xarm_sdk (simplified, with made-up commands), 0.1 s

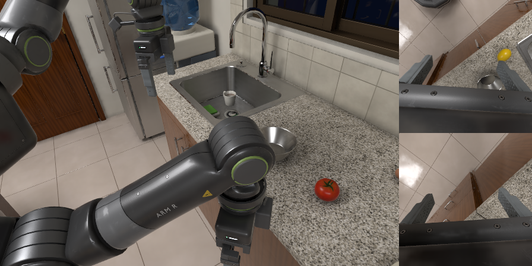R 596 66 1136, 0 0 -100, 0 100 0, 110. L 333 383 1265, 0 0 -100, 0 100 0, 110. Camera 640 -163 1556, -30 73 -61, 95 30 -10
right.set_servo_cartesian([596.0, 66.3, 1136.2, -179.9, -0.1, 179.9])
right.set_gripper_position(850)
left.set_servo_cartesian([333.5, 382.6, 1264.7, -179.9, -0.1, 180.0])
left.set_gripper_position(850)

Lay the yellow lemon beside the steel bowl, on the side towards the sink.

right.set_servo_cartesian([595.8, 66.8, 1113.3, -180.0, -0.1, 179.9])
left.set_servo_cartesian([333.5, 383.2, 1241.6, -179.9, 0.0, 180.0])
